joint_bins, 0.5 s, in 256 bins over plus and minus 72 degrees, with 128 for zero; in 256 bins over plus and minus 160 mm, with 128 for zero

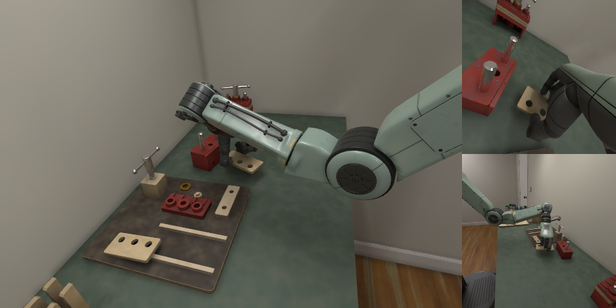R joints 14 33 74 -40 -109 87, 621 -262 867, -1 -1 -100, -39 -92 2, 31, tips 21 22 132, 22 90 133, 8 53 86, -13 49 76. Torso joints 639. Base. Camera 398 342 1302, 31 -78 -54, -94 -32 -9

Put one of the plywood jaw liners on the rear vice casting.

129 128 147 130 133 90 34 128 131 127 128 126 127 128 128 127 128 128 127 128 128 128 128
